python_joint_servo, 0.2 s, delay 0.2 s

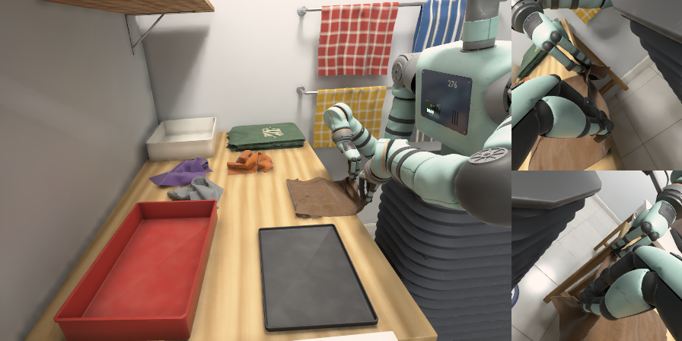R joints 7 4 -6 136 121 -156 18, 282 -98 829, -5 11 -99, -1 99 11, 0, tips 10 34 105, 18 38 104, 3 42 106. L joints 73 57 -88 137 65 -44 32, 290 38 828, -5 -5 -100, -10 99 -5, 0, tips 12 -40 104, 18 -39 104, 4 -42 106. Torso joints 209. Base. Camera 619 715 1258, -4 -90 -43, -100 6 -5
right.servo_j([0.130, 0.067, -0.103, 2.373, 2.105, -2.720, 0.306])
right.gripper.move(0.000)
right.move_thumb(0.010, 0.034, 0.105)
right.move_index(0.018, 0.038, 0.104)
right.move_middle(0.003, 0.042, 0.106)
left.servo_j([1.282, 1.001, -1.537, 2.384, 1.127, -0.777, 0.560])
left.gripper.move(0.000)
left.move_thumb(0.012, -0.040, 0.104)
left.move_index(0.018, -0.039, 0.104)
left.move_middle(0.004, -0.042, 0.106)
torso.move(0.209)
base.move(0.000, 0.000, 0.000)

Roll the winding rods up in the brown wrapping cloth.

right.servo_j([0.065, -0.010, -0.076, 2.322, 2.006, -2.704, 0.141])
right.move_thumb(0.016, 0.062, 0.090)
right.move_index(0.015, 0.022, 0.096)
right.move_middle(0.004, 0.031, 0.099)
left.servo_j([1.217, 0.974, -1.553, 2.342, 1.057, -0.763, 0.542])
left.move_thumb(0.017, -0.067, 0.090)
left.move_index(0.015, -0.021, 0.094)
left.move_middle(0.004, -0.031, 0.099)
